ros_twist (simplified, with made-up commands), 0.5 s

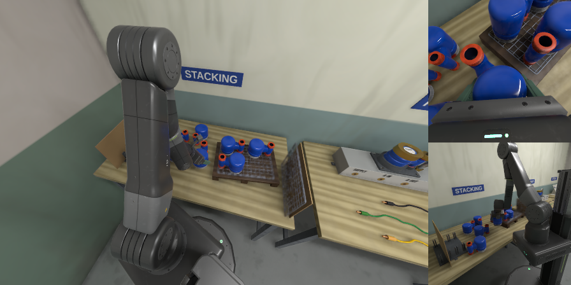R 201 -387 107, -10 -55 -83, -98 20 -1, 87. Base. Head -53 49. Camera -122 -65 751, 39 -52 -76, -80 -60 0

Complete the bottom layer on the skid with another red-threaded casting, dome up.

twist: {linear: {x: -0.078, y: -0.018, z: 0.158}, angular: {x: -0.11, y: -0.04, z: -0.54}}
gripper: {position: 0.077}
cmd_vel: {linear: {x: 0.000, y: 0.000}, angular: {z: 0.000}}
head: {pan: 0.00, tilt: 0.00}
